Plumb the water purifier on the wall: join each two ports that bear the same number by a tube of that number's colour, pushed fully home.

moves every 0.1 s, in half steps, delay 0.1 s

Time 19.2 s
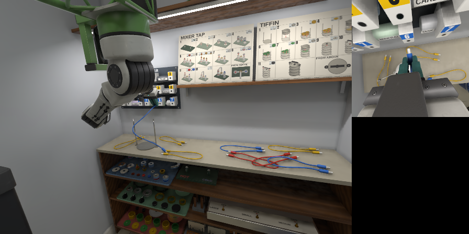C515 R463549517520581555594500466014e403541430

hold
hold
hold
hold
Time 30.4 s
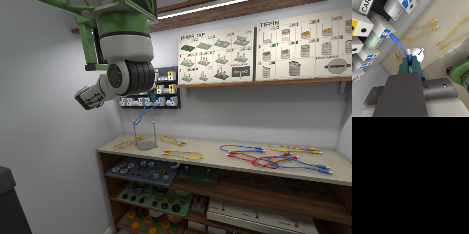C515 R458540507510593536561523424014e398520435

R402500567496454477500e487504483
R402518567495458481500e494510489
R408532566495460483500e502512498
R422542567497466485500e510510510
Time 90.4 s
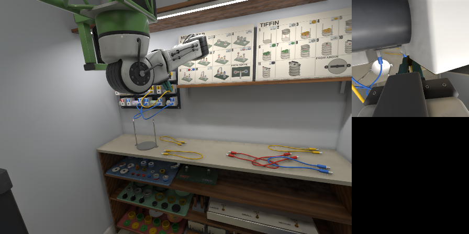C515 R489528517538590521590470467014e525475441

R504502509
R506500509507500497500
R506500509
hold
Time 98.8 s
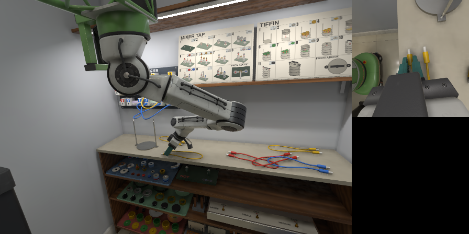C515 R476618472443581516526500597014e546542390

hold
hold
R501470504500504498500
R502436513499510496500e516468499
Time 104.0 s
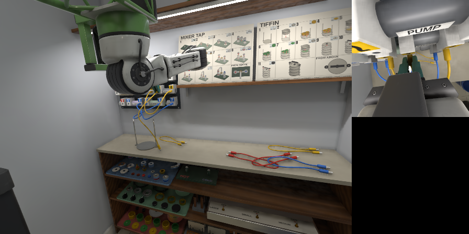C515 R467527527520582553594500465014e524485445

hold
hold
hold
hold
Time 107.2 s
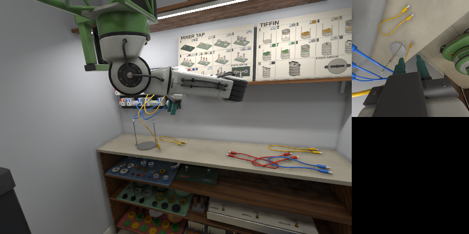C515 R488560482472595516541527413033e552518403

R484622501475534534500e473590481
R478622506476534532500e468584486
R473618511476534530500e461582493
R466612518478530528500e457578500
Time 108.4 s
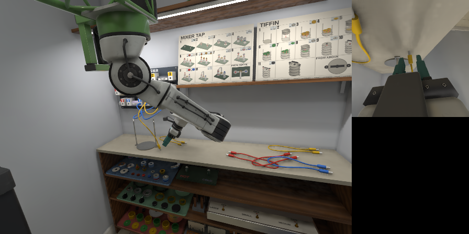C515 R473608487439579508492503400033e535555400

hold
hold
hold
R487506504498500498500
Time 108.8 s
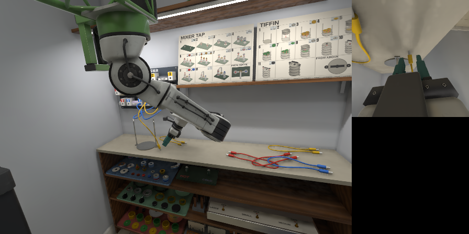C515 R473608487439579508492503400033e535555401

R472512509499500496500
R462516509499500496500
R462518507
R469516504
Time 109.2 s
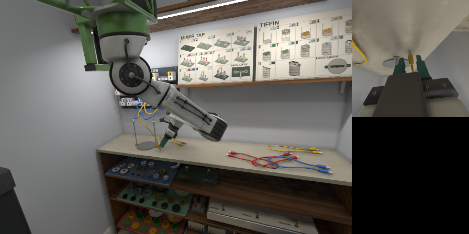C515 R467611489441580507492502400033e532557404

R479510502
R489504502500500498500
hold
hold
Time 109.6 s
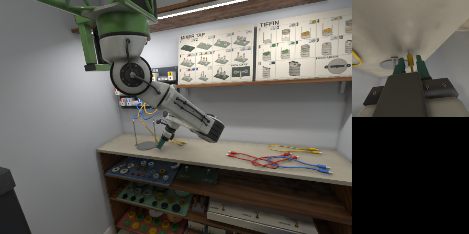C515 R463613489442581507492502400033e530558406

R500498498500502500467
hold
hold
hold
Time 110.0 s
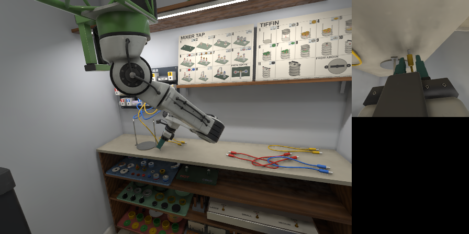C515 R463613489442581507491502400025e530559405

hold
hold
hold
hold
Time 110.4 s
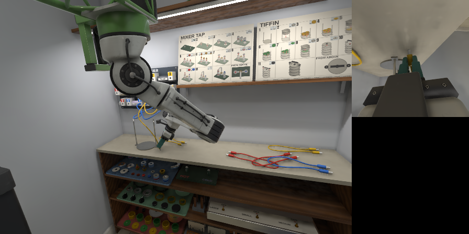C515 R463613489442581507491502400014e530559405

R519480487505496507500e516492481
R538462471509490516500e529488455
R552448441516476521500
R550442418520460522500
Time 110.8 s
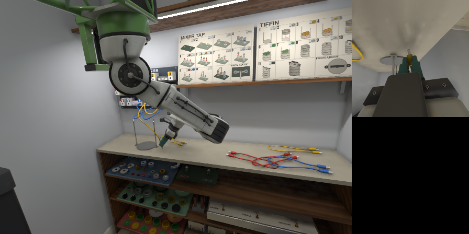C515 R469607485436576508496507400014e533557401

R539426412522450510500
R524410417522446494500
R513396431518446479500
R508388449518450469500e549408523
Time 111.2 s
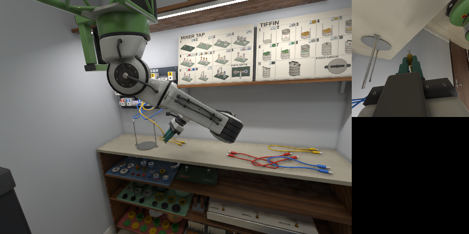C515 R476591467433574496530523407014e541551388

R502384466518456461500e544396545
R502382480518460457500e538388556
R503380496521464455500e525380570
R502378511521468453500e511372580
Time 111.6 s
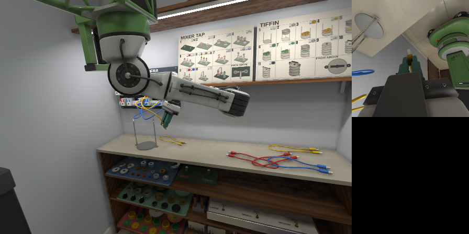C515 R478563461464593492567519428014e552524400

R501382527521470453500e496368585
R502384543523470453500e482366584
R501390561525470454500
R500398575525470454500
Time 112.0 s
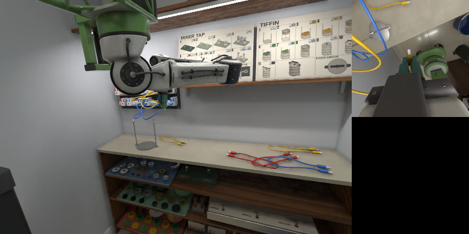C515 R478541468494600503583506445014e550502413

R500408587523470453500
R502416596523472453500e441384554
R511420602525474454500e440388538
R523422604527478452500e445416530
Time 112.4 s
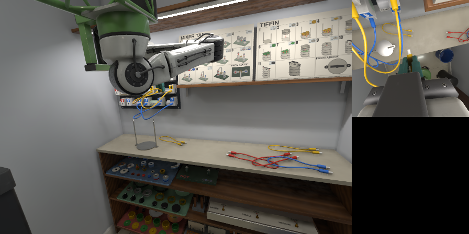C515 R479519490529592525592481465014e535472430

R534432602529484455500e457448524
R541442593528488459500e468468518
R539464573520494471500e482484511
R529486550511498486500e490496508
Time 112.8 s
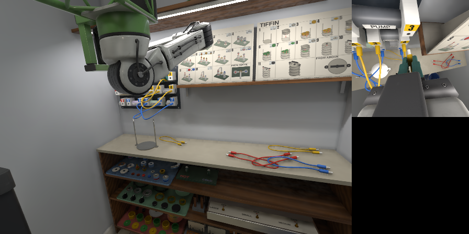C515 R485507508548576543587463468014e528465434

R517500528
hold
hold
hold
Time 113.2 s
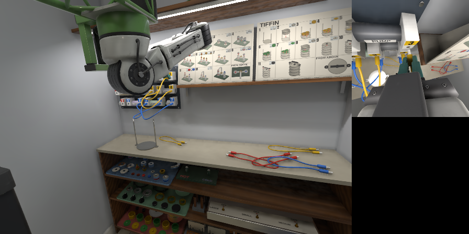C515 R487507513551573546586461467013e527464435

R500500500500500500500
R500500500
hold
hold
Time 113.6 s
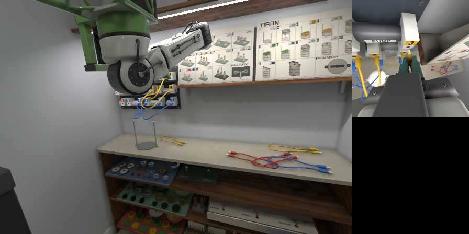C515 R487507513551573546586461467013e527464435

R501500504
R502500509
R504498513
R505498515
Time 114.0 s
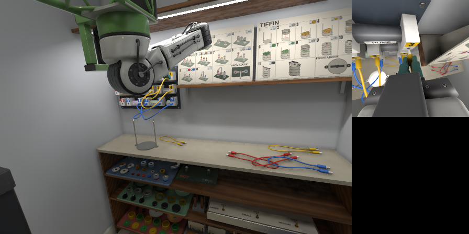C515 R488507515551573546586461467013e526465436

R507500518
R510500520
R512500523
R512500523500500500500
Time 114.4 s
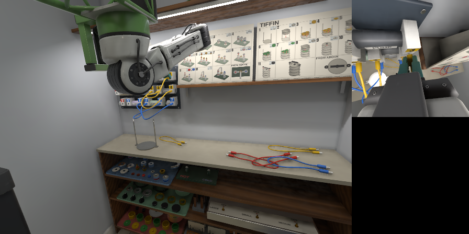C515 R489507517551573545586461467013e526466436

R515500527500498500500
R517502528502498500500
hold
R514500523
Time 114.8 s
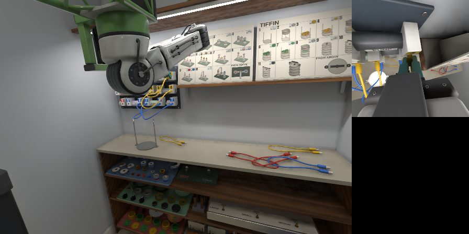C515 R489507518550575542586460468014e525466437

R508502514
R503502507509498498500e505496493
R501502504509498498500
hold
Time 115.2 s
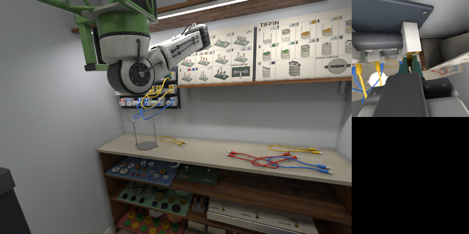C515 R489507518551574544586461467013e525466437

R503500505
hold
R500500500500500500500
hold
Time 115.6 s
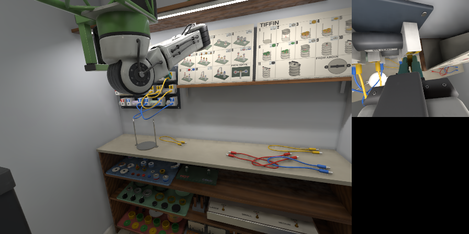C515 R489507518551574545586461467013e525465437

hold
hold
R500500500500500500510
R500500500500500500508
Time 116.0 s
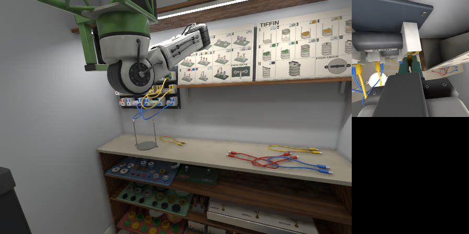C515 R489507518551574545586460467013e525465437

hold
hold
hold
hold
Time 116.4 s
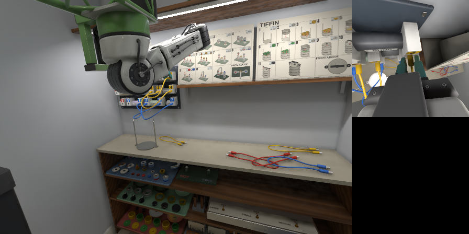C515 R489507518551574545586460467023e525465437

R498498498500500500510
R487484483
R474466463
R478464433497506504500e504470476
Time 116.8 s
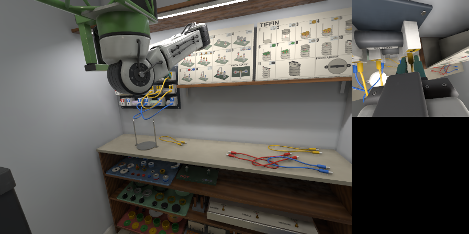C515 R486504515551574545586461467024e525463436

R493476405495512505500e520470461
R527502399495514507500e541488445
R564530410495516505500
R587550425495516505500
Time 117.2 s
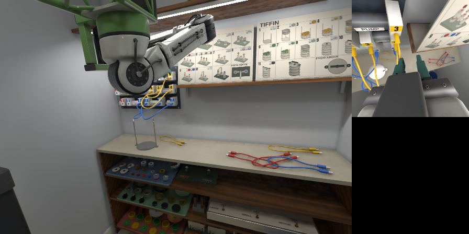C515 R490502497551576539585463462033e530460429

R593556436497514504500
R596558445497512504500e560538420
R597560449498512502500e552536418
R599560451500512502500e546542417
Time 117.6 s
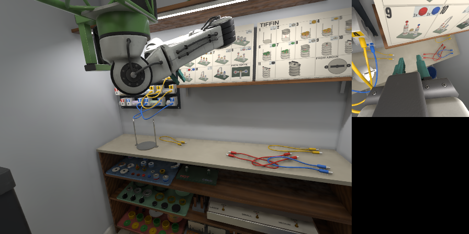C515 R510514485553579532581464454033e544467413

R598560453500512502500e542546416
R597560451502512500500e534544415
R597562451502512498500e528546416
R597562451502512498500e525548413
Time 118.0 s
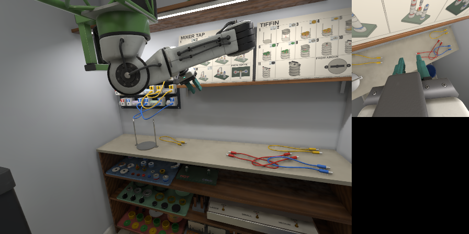C515 R531528475555579528577465447033e553477395

R595562451504512499500e516548417
R591562448504512499500e512546415
R592564446504512499500e505548418
R590564446507512497500e502548415
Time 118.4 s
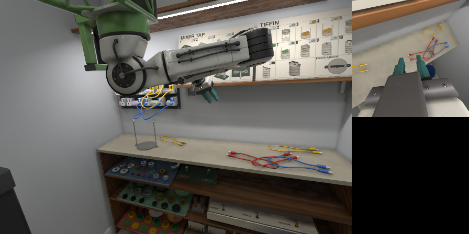C515 R552541464558578525572466439033e557487376

R586564441509512496500e496548416
R585562439509512496500
R582564434509512496500
R575562435509512496500e482548425
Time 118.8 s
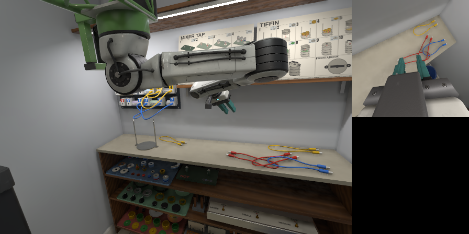C515 R571555452562575524565468431033e557497359

R567554437509510496500e477538427
R550540448507508497500e480532445
R535526464504504499500e485520463
R518516481
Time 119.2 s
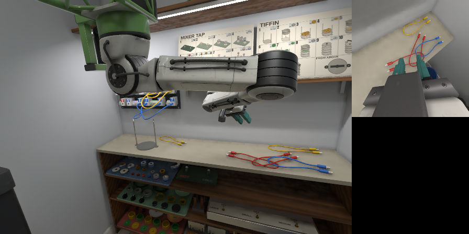C515 R584566440565572524560471425033e552507342

hold
hold
hold
R500500500 B501500500
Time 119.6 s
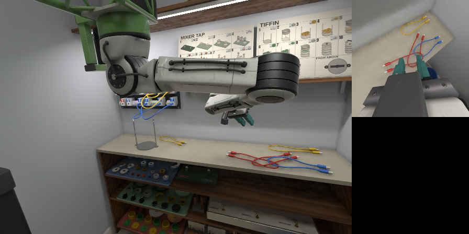C515 R585567439565572524560471425033e552508341

B505496500
B513489500
B521482500
B527477500
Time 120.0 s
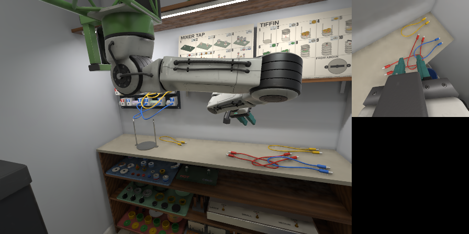C515 R590567441565572524559471425033e555508343

B530475500
B528476500
B523481500
B514488500
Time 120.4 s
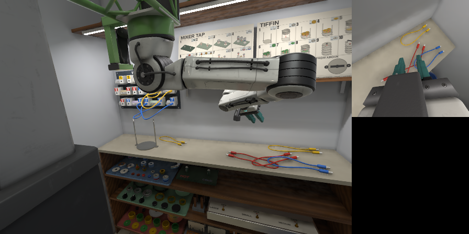C515 R604567449565572524560471425033e569508351

hold
hold
hold
hold
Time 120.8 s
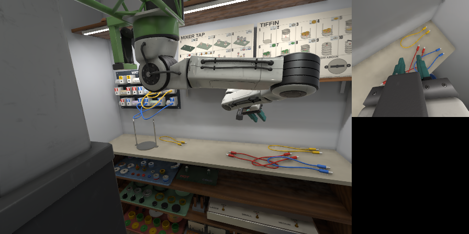C515 R606567451565572524560471425033e573508353

hold
R520514481504514503500
R546532464507530503500
R568548450509546504500e494546501
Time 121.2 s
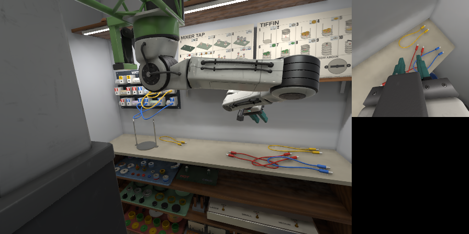C515 R611570447566572519552474418033e572511352

R582558442511554506500e495548507
R589566439513558507500e493556513
R588568441513560505500e494558521
R590566444513560505500e498554534
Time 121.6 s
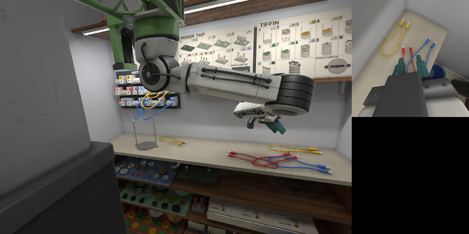C515 R627582436567575500520483404033e571520354

R590562446513560505500e498548540
R588556443516560503500e501542547
R586552445516558503500e504536556
R581550446514554503500e505528560
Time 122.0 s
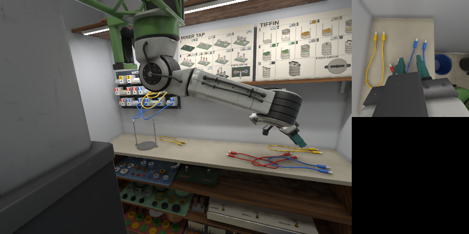C515 R649597423558579478471494404033e571532365

R572548453512548500500e506522564
R549542467508532500500
R526534482506516499500
R511518494
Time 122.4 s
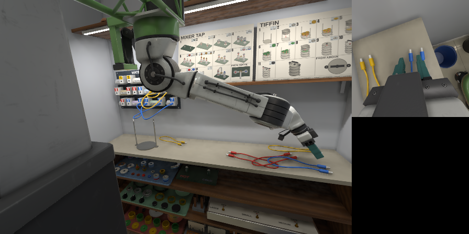C515 R660606416550581469449499414033e572535375

hold
hold
hold
R500500500
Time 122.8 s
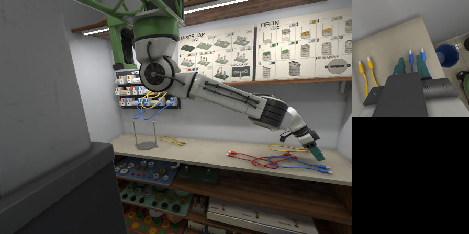C515 R661607416550581470448500415033e571537376

hold
hold
hold
R502514500500502500500
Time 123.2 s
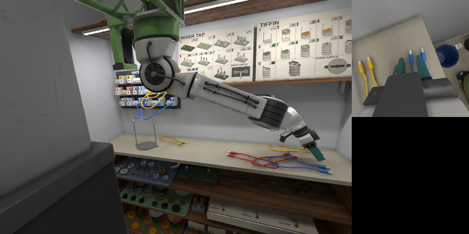C515 R661607416550581470448500414033e571537377

R504530499500504502500
R504538499500504502500
R504536499500504500500
R502532498
